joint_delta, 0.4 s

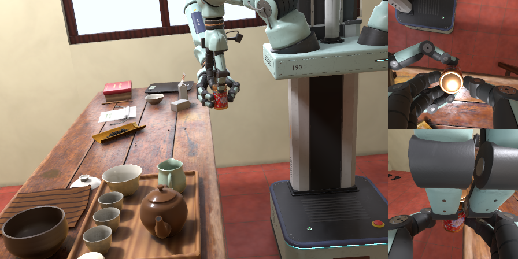R joints -36 -63 -121 144 67 19 -108, 304 -452 120, 92 12 -38, 13 -99 0, 38, tips 0 -30 177, 15 30 177, -15 31 177. L joints -65 83 10 46 -42 84 -116, 312 -454 169, 0 -1 -100, 98 19 0, 35, tips 0 28 176, 15 -31 178, -15 -28 178. Torso joints 532. Camera 1663 -469 507, -94 -5 -34, -2 100 -9

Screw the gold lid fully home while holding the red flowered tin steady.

R488514491495480516513485t500532486i500478494m500477494 L501497502504499498491502t500501500i500499500m500499500
